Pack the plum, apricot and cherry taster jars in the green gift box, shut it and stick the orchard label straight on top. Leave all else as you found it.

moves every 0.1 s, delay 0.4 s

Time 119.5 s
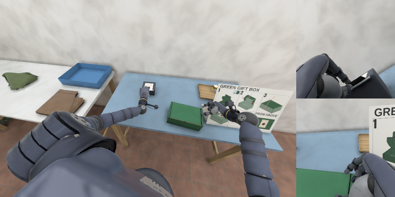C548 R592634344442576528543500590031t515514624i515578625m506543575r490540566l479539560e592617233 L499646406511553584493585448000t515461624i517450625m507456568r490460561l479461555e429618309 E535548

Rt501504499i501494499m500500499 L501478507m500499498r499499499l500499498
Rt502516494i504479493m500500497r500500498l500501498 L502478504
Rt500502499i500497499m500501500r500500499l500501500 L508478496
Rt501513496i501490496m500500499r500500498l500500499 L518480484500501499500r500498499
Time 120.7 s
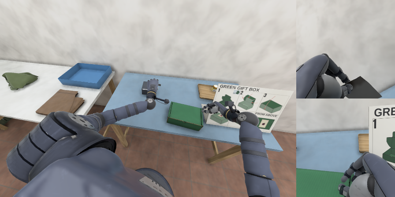C548 R592634344442576528543500590000t516537623i517553623m507544572r490540564l479539558e592617233 L517622396514553584493585448000t515461623i517450625m507455563r490457556l478458551e432617313 E535548

L537500464500502499500e529510489
L537500465500502499500e529508490
L537500465499502499500
L537501465499502500500
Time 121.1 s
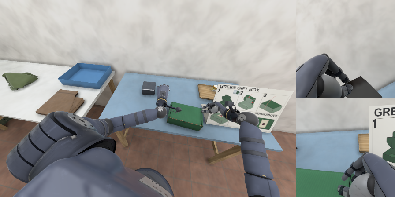C548 R592635344442576528543500590003t515534624i516560626m506544574r490540566l478539560e592617233 L531622383517553583492585448000t515461623i517450625m507455563r490457556l478458551e443623308 E535548

L536500465500502500500
L535500466500502499500
L533502468500502499500e528502488
L528504473500502499500
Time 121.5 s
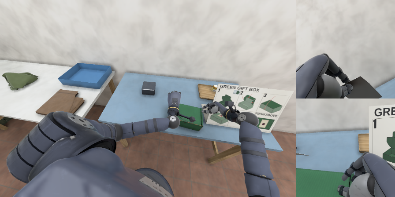C548 R592635344442576528543500590003t515534624i516560626m506544574r490540566l478539560e592617233 L550622365520553582492585447000t515461623i517450625m507455563r490457556l478458551e456627302 E535548

L522505479
L515504485499501500500
L509502491
hold
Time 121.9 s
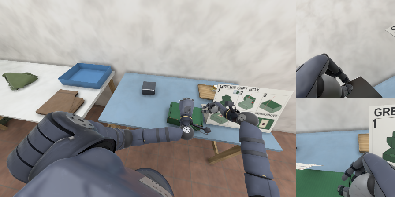C548 R592634345442576528543500590003t515533624i516560626m506544574r490540566l478539560e591617233 L565622351523553582491585448000t515461623i517450625m507455563r490457556l478458551e470629296 E535548

hold
Lt502491497i502510496
L500500500
L500503500
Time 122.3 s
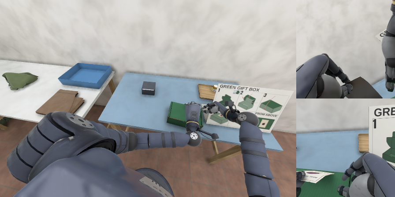C548 R592634345442576528543500590003t515533624i516560626m506544574r490540566l478539560e591617233 L571624345524553581491584447000t515461623i517450625m507455563r490457556l478458551e476629292 E535548

L500507499
L499512498
L499515496
L498517494
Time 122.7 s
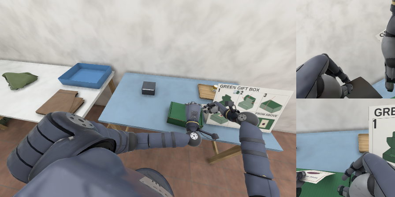C548 R592634344442576528543500590003t515533624i516560626m506544574r490540566l478539560e592617233 L571624345524553581491584447000t515461623i517450625m507455563r490457556l478458551e476629292 E535548

L497517491
L497517490
L497517491
L497517491
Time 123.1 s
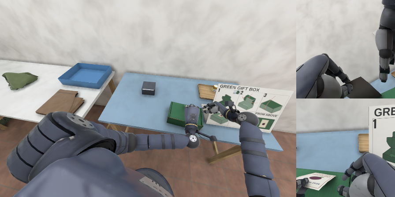C548 R592634344442576528543500590003t515533624i516560626m506544574r490540566l478539560e592617233 L571630344524553581491584447000t515460623i517450625m507455563r490457556l478458551e475630291 E535548

L497516491
L498514492
L498512494
L498508496
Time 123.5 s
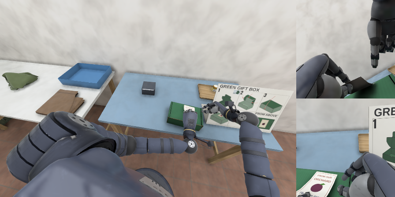C548 R592634344442576528543500590003t515533624i516560626m506544574r490540566l478539560e592617233 L569637340524553581491584447000t515460623i517450625m507455563r490457556l478458551e474631288 E535548

hold
hold
hold
R491502506
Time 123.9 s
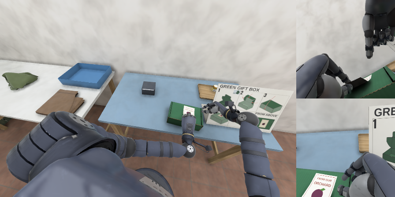C548 R592634344442576528543500590003t515533624i516560626m506544574r490540566l478539560e592617233 L568643337524553581491584447000t515461623i517450625m507455563r490457556l478458551e473632286 E535548

R481506514500501500500e496498508
R473509520500502500500e501494510 L500500500
R471511522500502500500e499493513
R477516517499502500500e492498512
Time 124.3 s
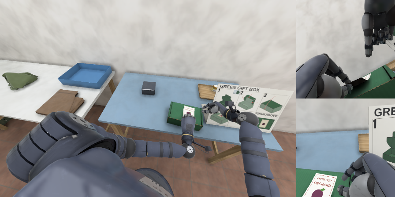C548 R591634345442576528543500590003t515533624i516560626m506544574r490540566l478539560e591617233 L568643337524553581491584447000t515461623i517450625m507455563r490457556l478458551e473632285 E535548

R485518511
R493518504
R498514500
R500510498
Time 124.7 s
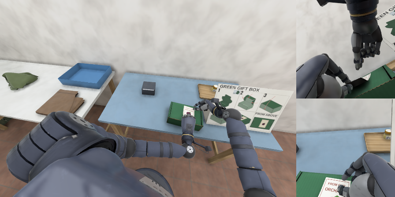C548 R582638352442576529545500589003t515533624i516560626m506544574r490540566l478539560e591615237 L568644337524553581491584447000t515461623i517450625m507455563r490457556l478458551e473632285 E535548

R500507496 Lt503491497
R499507492
R498508487
R498509485
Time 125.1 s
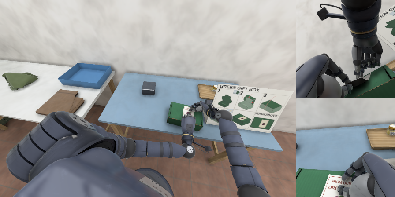C548 R578646355442576529546501589003t515533624i516560626m506544574r490540566l478539560e587616239 L568644337524553581491584447000t515461623i517450625m507455563r490457556l478458551e473632285 E535548

R498509484t499499500
R498509486i499499499
R499510488t498498501
Ri498497499
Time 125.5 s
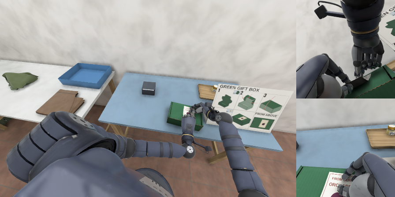C548 R577646352443576531546499589003t516535624i516562626m506544574r490540566l478539560e587618237 L568644337524553581491584447000t516461624i517450625m507455563r490457556l478458551e474632286 E535548

R500509495t498498500i499498499
Rt498503499i500494499m500500499r500500499l501500499
Rt499507498i501490498m500500497r500500497l501500497
R500510496t499509497i501489497 Lt502493498i501507498
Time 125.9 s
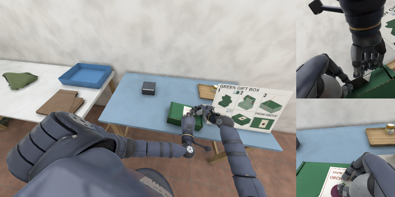C548 R577646349443576531546499589002t517535624i516562625m506544574r490540566l478539560e588620232 L568644337524553581491584447000t516461624i517450625m507455563r490457556l478458551e474632286 E535548

R500511497t499506498m500500497r500500497l501500497 Lt500498499i500502499
R500513497t498501500i500499500m500500497r500500497l500500498 Lt500501500i500499500
R500513497498500499500t498498501i500501501m500500497l500500498 Lt500502500i500498500
Rt498497501i500503501m500500497r500501497l500501498 Lt500503500i500496500
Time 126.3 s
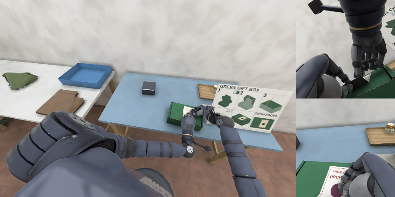C548 R577647348442576531546499589000t517540623i517555624m506544572r490540564l479539558e588620232 L568644337524553581491584447000t516461624i517450625m507455563r490457556l478458551e474632286 E535548

Rt497496501i499504501r499501499 Lt500503500i499495500
Rt497495501m500500499l500501500 Lt500505500i499491500m500501505r500502504l500501504
Ri498505502m500500502r500500502l500500502 Lt500505500i499492501m500503505r500501504l500501503
Rt497494502 Lt500505500i499495501m500501507r500502507l501502505
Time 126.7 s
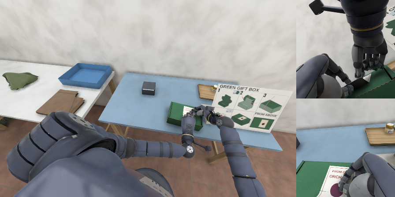C548 R577647348443576531546498589000t518541622i517553623m506544569r490540561l479539555e588620232 L568644337524553581491585447000t516463624i517449625m507455563r490457556l478458551e474632286 E535548

Rm500500503r500500502l500499502 Li499498500l500500503
Ri499506502r500500502 L501501501500500500500m500499504r500500503l500500503
Rm500500502l501499502 Lt500501500r500500502l500500502
Rr500500502 L500501500m500500502r500500502
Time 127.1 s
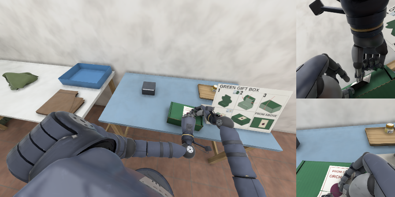C548 R577647348443576531546498589000t518540622i517553623m506544568r490541561l478540555e588620232 L568643337524553581491585447006t515470624i516440625m507457568r490458560l478459554e474632286 E535548

Rm500500501 L500501499m499500502l500500501
Rm500500501 L500500497r500500501l500500501
L499500495t499501500
L498499493t499500500
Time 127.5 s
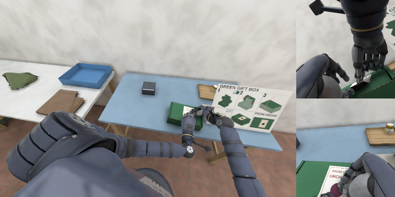C548 R577647348443576531546498589000t518540623i517553623m506544571r490541563l478539557e588620232 L568643337524553581491585448008t515471624i516439625m507457572r490459564l478460557e474632286 E535548

L498499491l501500501
L498499489
Rt496495501 L498498489t498499499l501501501
Rt496496501i498507502 L498498492
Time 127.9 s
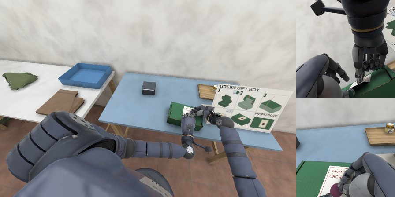C548 R577647348443576531546499589000t518540623i517553623m506544572r490541564l479539558e588620232 L568643336524553581491585447009t516472625i516439625m506457574r490459566l478460558e473632285 E535548

L500500499t500496500e499500503
hold
hold
hold
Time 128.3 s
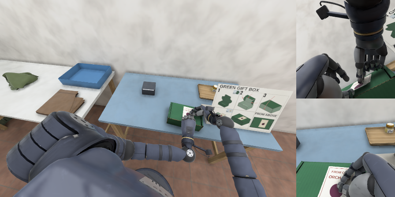C548 R577647348443576531546499589000t519538623i517553623m506544572r490541564l479539558e588620232 L567643333524553581491585448008t514471624i516439625m506457574r490459566l479461560e473633284 E535548

hold
hold
L501502502
L502503503
hold
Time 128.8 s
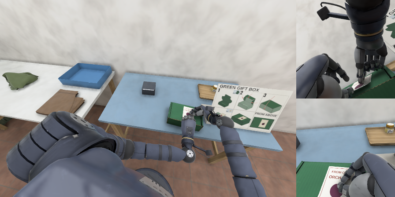C548 R577647348443576531546499589000t519538623i517553623m506544572r490541564l479539558e588620232 L567642332524553581491585448005t515467624i516439625m506457574r490460566l479461560e472633285 E535548

hold
hold
R501501502500500500500
hold
R501502501
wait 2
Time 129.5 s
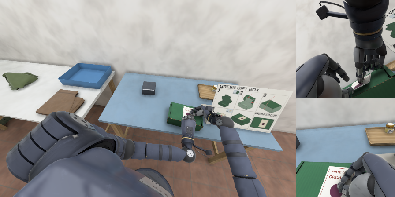C548 R577647348443576531546499589000t519538623i517553623m506544572r490541564l479539558e588620232 L567643333524553581491585447005t515467624i516439625m506457574r490460566l479461560e473632285 E535548

hold
R500500500500500500500
hold
hold
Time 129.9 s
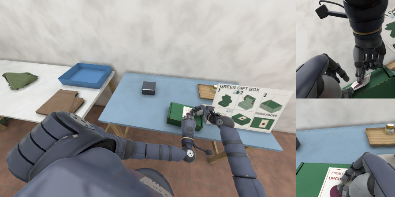C548 R577646348442575531546498589000t517535624i516557624m507544572r490541564l479539558e588620231 L567643332524553581491585447005t515467624i516439625m506457574r490460566l479461560e472632284 E535548

hold
L499499499
Ri500502500m500500501r500500501l500500501 L497497496
R500502499499500500500t499497500i500504500 L493494493
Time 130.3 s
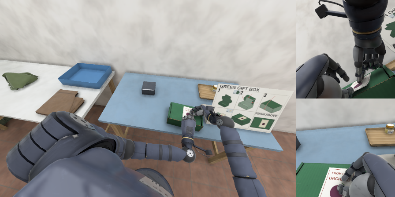C548 R576646348442575531546498589001t516535624i516558625m507544572r490541564l479539558e587620231 L567643332524553581491585447005t515468624i516439625m506457574r490460566l479461560e472632284 E535548

R498507495496503501500t498495500i499505500m500500502r500500502l500500501 L485490490499501499500
R494511489494506503500i499505501l500500501 L476487489
R491511485493508504500t498494501i498504501 L466486493497503498500
R490511483492509505500t500497500 L458485499495505497500
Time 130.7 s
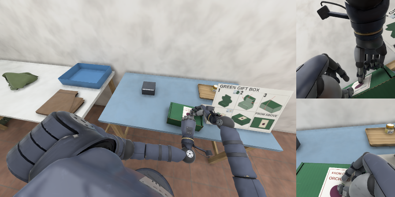C548 R576646348442575531546498589001t516535624i516559625m507544573r490541565l479539559e587620231 L566642331524553581491584447005t515468624i516439625m506457574r490460566l479461560e471633284 E535548

R490510484491509505500t500499500e496507488 L454485504495505496500
R490510483490510506500i498492499e501504489 L453485505495505496500
R490508483491510506500i498492499e498504490 L454485503494505496500e446486513
R489508483491509506500i498491498 L456485503495505496500
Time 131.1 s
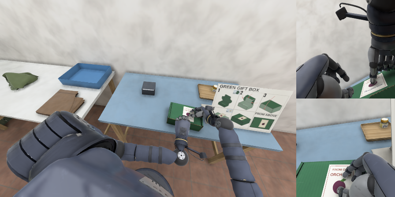C548 R575646345442574533554505584013t515529624i516570626m507544575r490541566l479539560e586622229 L554636328528556578491583444005t515468624i516439625m506457574r490460566l479461560e460634284 E535548

R489507483491509506500i499492498 L464488503496504497500
R488506485491509506500i499494498 L475492502497502498500
R486504489493508505500e496503498 L488495501
R484503493494506504500i498499500e502499500
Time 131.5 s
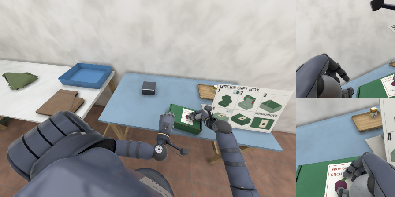C548 R571645339442573535565516574012t515529624i515567626m507544575r490541566l479539560e585624225 L534630328538560570491578438005t515468624i516439625m506457574r490460566l479461560e436630288 E535548

R484502501i498501501e500498506
R484502509e501496511
R490502517i498503501e508491516
R500501522i497505501e513486520
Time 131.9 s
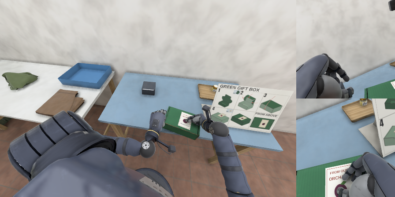C548 R566646334441572536573528563008t515529624i516560624m507544575r490541566l479539560e581626222 L525626329542562567491576436005t515468624i516439625m506457574r490460566l479461560e422624290 E535548

R506501525500500501500i497507501e513485521
R508500525i497508501e507487521 L501501501
R508500524i497509501
R507500524i497510502
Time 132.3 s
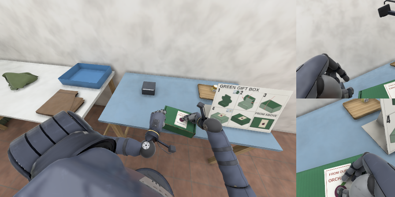C548 R562646338441572535573530561007t515529624i516558624m507544575r490541566l479539560e583624227 L525626329541561567491576436005t515468624i516439625m506457574r490460566l479461560e423624291 E535548

R507500524i496510502
R509500522
R514501514i497509501
R519501504i497509501
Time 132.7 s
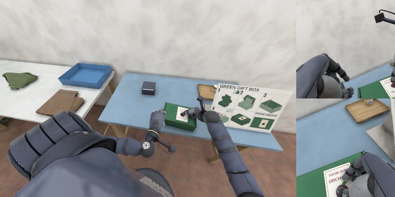C548 R565646347440572535573531562008t515529624i516560624m507544575r490541566l479539560e586619236 L525627329541561567491576436005t515468624i516439625m506457574r490460566l479461560e422624291 E535548

R524501496
R524502492i497508501
R517503487
R507503482
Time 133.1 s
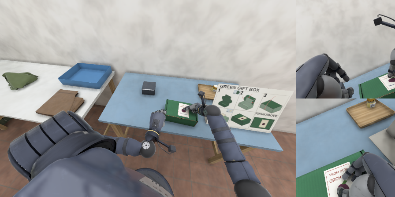C548 R569645356440572535572531562009t515529624i515563625m507544575r490541566l479539560e586615243 L525627329541561567491576436005t515468624i516439625m506457574r490460566l479461560e423624290 E535548

R500504477
R495505474
R493506473i498502500
R492506472i498500500
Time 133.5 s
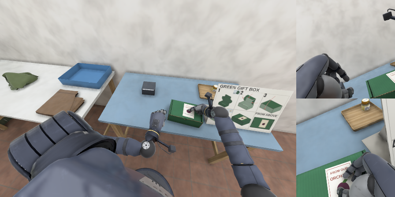C548 R577645353440571536573530562011t515529624i515567626m507544575r490541566l479539560e589614240 L525627329541561567491576436005t515468624i516439625m506457574r490460566l479461560e422624290 E535548

R492507473i498499500
R492507474i498498500
R492507475
R493507478i499498500
